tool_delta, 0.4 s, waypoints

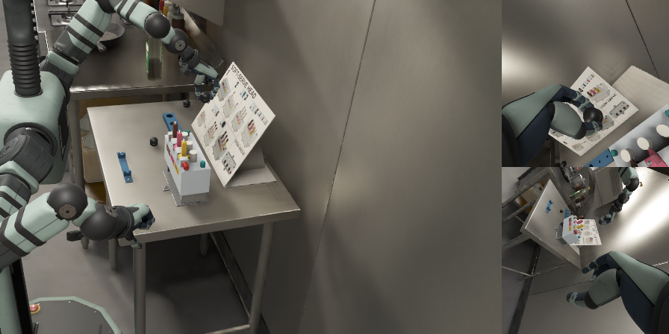R -156 837 940, 31 93 21, 17 -28 95, 28, tips 13 11 104, 13 67 106, 5 37 62, -8 34 55. L -55 771 1514, 0 100 1, -91 1 -41, 22, tips 13 -18 105, 20 -53 106, 6 -52 105, -9 -36 47. Base. Camera 1954, 6 56 83, 99 -10 0

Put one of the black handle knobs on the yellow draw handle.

R500502500500500500501t500500500i500499500m500500499r500500500 L498499500500500500485t502482496i499510497m499508497r500500500 B485448474
